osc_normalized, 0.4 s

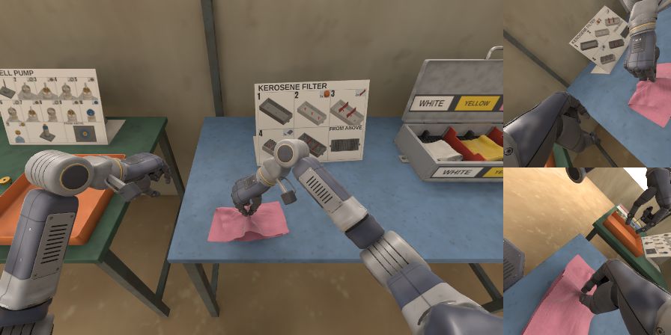R 485 13 55, 0 -1 -100, -13 99 -1, 0, tips 14 37 125, 17 50 125, 6 45 63, -11 43 56, -22 42 51. L 492 235 166, 15 -6 -99, -89 43 -16, 16, tips 15 -25 124, 15 -69 125, 7 -44 74, -10 -40 66, -22 -39 60. Base. Head 0 45. Camera 115 1 616, 70 0 -71, 0 -100 0

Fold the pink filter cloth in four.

[0.015, 0.001, 0.003, -0.002, 0.034, 0.000, 1.00, 0.000, 0.000, 0.000, 0.000, 0.000, 0.000, 0.000, 0.000, 0.000, 0.000, 0.000, 0.000, 0.000, 0.000, 0.000, -0.096, -0.163, -0.101, 0.135, -0.041, -0.224, 0.65, 0.000, 0.000, 0.000, 0.000, 0.000, 0.000, 0.000, 0.000, 0.000, 0.000, 0.000, 0.000, 0.000, 0.000, 0.000, 0.000, 0.000, 0.000, 0.000, 0.000]
